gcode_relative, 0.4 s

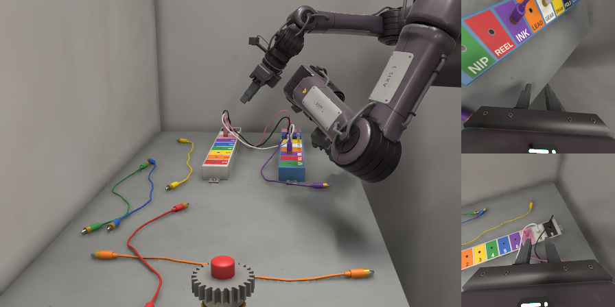R 647 -200 151, 61 5 -79, 9 -100 0, 27. L 327 -52 58, 0 -62 -79, -34 -74 58, 27. Base. Camera -12 1230 437, 43 -86 -28, -90 -44 -1

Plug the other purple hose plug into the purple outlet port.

T2 G91 G1 X-1.0 Y36.0 Z2.3 A9.9 B17.5 C-5.3 S27.2
